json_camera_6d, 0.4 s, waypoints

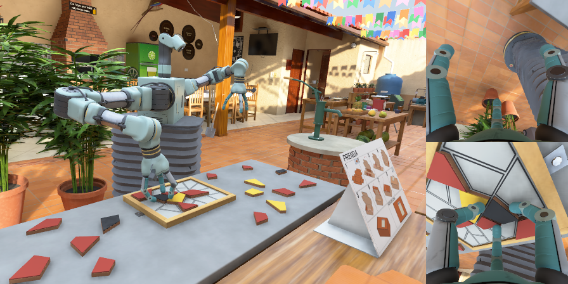R -174 178 1013, 15 92 37, -91 -2 42, 48, tips 0 -32 147, 28 16 146, -28 16 147. L 141 -194 1732, -6 97 23, 19 23 -95, 142, tips 0 82 147, 71 -41 147, -71 -41 147. Base. Camera 454, 6 -97 -23
{"right": {"position": [-0.174, 0.178, 1.013], "rotation": [-0.391, 0.402, -0.828, -0.908, -0.021, 0.418], "gripper": 0.048, "thumb": [0.000, -0.032, 0.147], "index": [0.028, 0.016, 0.146], "middle": [-0.028, 0.016, 0.147]}, "left": {"position": [0.141, -0.194, 1.732], "rotation": [0.981, 0.015, 0.195, 0.186, 0.233, -0.955], "gripper": 0.142, "thumb": [0.000, 0.082, 0.147], "index": [0.071, -0.041, 0.147], "middle": [-0.071, -0.041, 0.147]}, "base": [0.000, 0.000, 0.000]}

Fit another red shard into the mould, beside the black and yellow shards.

{"right": {"position": [-0.170, 0.112, 0.998], "rotation": [-0.402, 0.189, -0.896, -0.914, -0.144, 0.380], "gripper": 0.048, "thumb": [0.000, -0.032, 0.147], "index": [0.028, 0.016, 0.146], "middle": [-0.028, 0.016, 0.147]}, "left": {"position": [0.142, -0.194, 1.732], "rotation": [0.981, 0.015, 0.195, 0.186, 0.232, -0.955], "gripper": 0.142, "thumb": [0.000, 0.082, 0.147], "index": [0.071, -0.041, 0.147], "middle": [-0.071, -0.041, 0.147]}, "base": [-0.001, -0.001, 0.000]}
